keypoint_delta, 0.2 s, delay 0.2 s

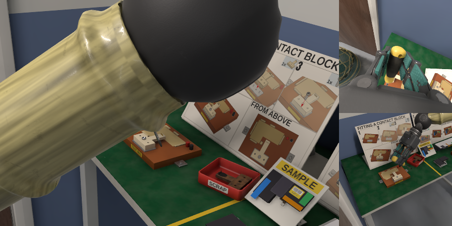R -72 332 907, -48 68 55, 76 0 65, 33. Base. Camera 529, 2 42 91, 100 -4 0

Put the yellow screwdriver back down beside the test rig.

R442537539574563433561563418 B500500500
